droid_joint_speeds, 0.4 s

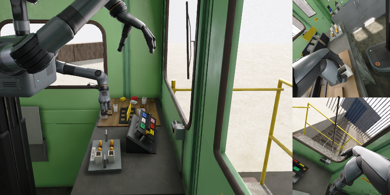R joints 80 65 -35 95 -108 99 -139, 562 -151 519, 0 0 -100, 100 0 0, 96, tips 17 -13 122, 29 106 123, 6 107 125, -18 107 121. L joints -38 54 12 123 88 -66 -69, 301 370 49, 0 0 -100, -37 93 0, 25, tips 17 -25 123, 25 -67 125, 6 -67 125, -13 -40 66. Torso joints 777. Base. Camera 655 -1095 639, -5 95 -31, 100 6 1

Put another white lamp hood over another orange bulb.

[0.00, 0.00, 0.00, 0.00, 0.00, 0.00, 0.00, 0.00, 0.000, 0.000, 0.000, 0.000, 0.000, 0.000, 0.000, 0.000, 0.000, 0.000, 0.000, 0.000, 0.00, 0.00, 0.00, 0.00, 0.00, 0.00, 0.00, 0.91, 0.001, -0.021, -0.004, -0.001, 0.009, -0.003, 0.000, 0.011, -0.004, 0.001, -0.001, -0.004, 0.000, 0.000, 0.000, 0.000]
